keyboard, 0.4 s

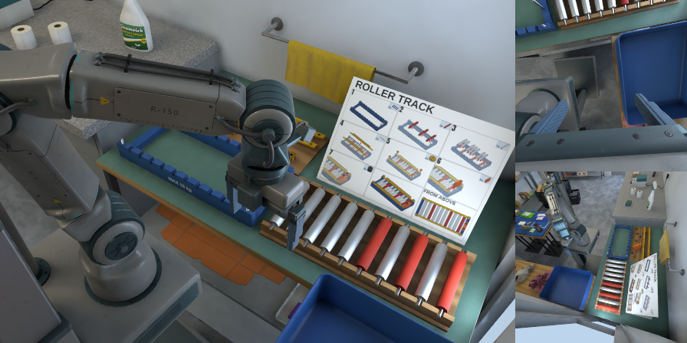R 17 574 461, 0 100 0, 77 0 -63, 110. Base. Camera 912, 1 70 71, 100 -1 0

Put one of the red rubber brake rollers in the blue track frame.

> s1 B 21 1 5.2
